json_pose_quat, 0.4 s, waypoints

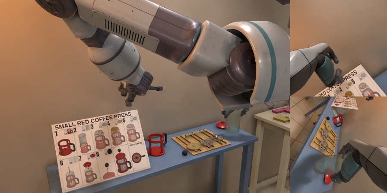R 665 -256 151, 59 -9 -80, 16 99 0, 78, tips 22 9 153, 30 108 155, 6 107 155. L 572 412 346, 50 18 -85, -85 -9 -52, 12, tips 24 -35 133, 26 -81 135, 8 -54 93. Base. Camera -525 583 699, 93 -23 -29, -25 -97 -3
{"right": {"position": [0.665, -0.256, 0.151], "rotation": [0.316, 0.076, 0.945, -0.025], "gripper": 0.078, "thumb": [0.022, 0.009, 0.153], "index": [0.030, 0.108, 0.155], "middle": [0.006, 0.107, 0.155]}, "left": {"position": [0.572, 0.412, 0.346], "rotation": [0.241, -0.726, 0.630, -0.135], "gripper": 0.012, "thumb": [0.024, -0.035, 0.133], "index": [0.026, -0.081, 0.135], "middle": [0.008, -0.054, 0.093]}, "base": [0.000, 0.000, 0.000]}

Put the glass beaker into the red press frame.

{"right": {"position": [0.652, -0.114, 0.215], "rotation": [0.314, -0.027, 0.949, 0.011], "gripper": 0.063, "thumb": [0.022, 0.027, 0.152], "index": [0.029, 0.094, 0.154], "middle": [0.006, 0.101, 0.154]}, "left": {"position": [0.572, 0.413, 0.346]}}
